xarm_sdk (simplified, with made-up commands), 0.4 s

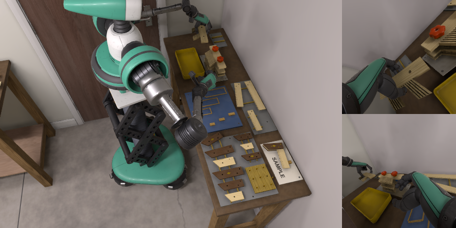R 377 -79 979, 16 83 -54, 98 -7 19, 32, tips 15 23 124, 24 70 126, 6 70 125, -10 41 66, -21 39 59. L 566 277 959, 3 7 -100, -93 36 0, 45, tips 15 -16 124, 24 -76 125, 6 -77 125, -10 -42 56, -22 -41 51. Base. Camera -177 -947 2033, 22 55 -81, 91 -42 -4
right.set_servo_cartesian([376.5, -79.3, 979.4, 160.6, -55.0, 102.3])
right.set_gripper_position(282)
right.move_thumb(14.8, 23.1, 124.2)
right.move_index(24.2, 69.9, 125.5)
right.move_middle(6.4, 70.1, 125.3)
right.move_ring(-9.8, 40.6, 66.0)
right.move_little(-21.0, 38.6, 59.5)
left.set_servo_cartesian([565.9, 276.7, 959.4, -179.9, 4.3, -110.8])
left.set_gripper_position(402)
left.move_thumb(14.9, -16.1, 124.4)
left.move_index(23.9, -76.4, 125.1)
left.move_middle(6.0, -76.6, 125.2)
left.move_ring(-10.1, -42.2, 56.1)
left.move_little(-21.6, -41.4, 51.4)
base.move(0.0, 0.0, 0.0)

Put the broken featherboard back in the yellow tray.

right.set_servo_cartesian([376.3, -79.4, 979.4, 160.6, -55.0, 102.3])
right.set_gripper_position(281)
right.move_thumb(14.8, 23.5, 124.1)
right.move_index(24.1, 69.9, 125.5)
right.move_middle(6.4, 70.1, 125.2)
right.move_ring(-9.8, 40.6, 66.1)
right.move_little(-20.7, 38.7, 59.5)
left.set_servo_cartesian([494.6, 214.4, 977.0, -180.1, 4.1, -107.6])
left.set_gripper_position(270)
left.move_thumb(17.0, -45.6, 117.2)
left.move_index(22.7, -61.7, 122.2)
left.move_middle(5.5, -61.8, 121.2)
left.move_ring(-10.6, -41.9, 56.4)
left.move_little(-21.2, -41.4, 51.3)
base.move(-0.1, 0.2, 0.0)
